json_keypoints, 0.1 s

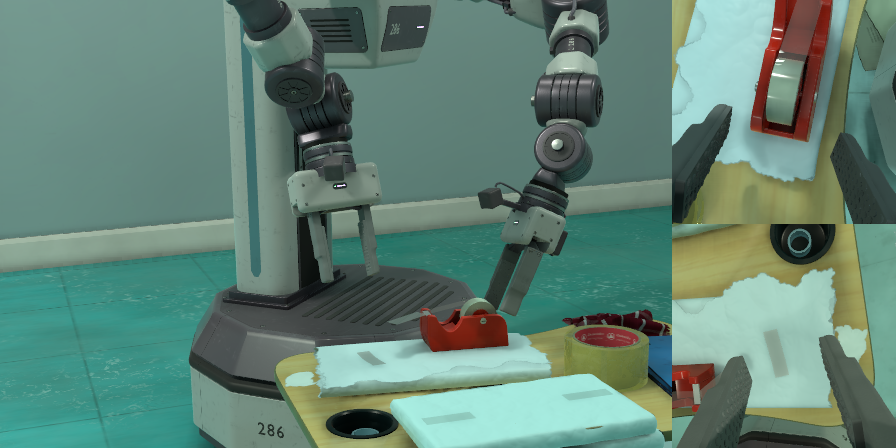R 214 -415 411, 28 -21 -94, -70 -71 -5, 50. L 359 -248 341, -27 -39 -88, -55 81 -19, 74. Camera 750 -1518 737, -44 87 -21, 90 44 -3
{"right": {"points": [180.9, -389.2, 522.9, 239.2, -390.1, 412.3, 189.8, -439.9, 408.9]}, "left": {"points": [391.5, -201.2, 446.5, 332.9, -209.7, 332.0, 384.9, -286.1, 349.8]}}

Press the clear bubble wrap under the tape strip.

{"right": {"points": [180.8, -389.4, 523.8, 239.3, -390.3, 413.3, 190.0, -440.2, 409.9]}, "left": {"points": [403.0, -185.3, 483.5, 344.3, -193.7, 369.1, 396.1, -270.2, 386.8]}}
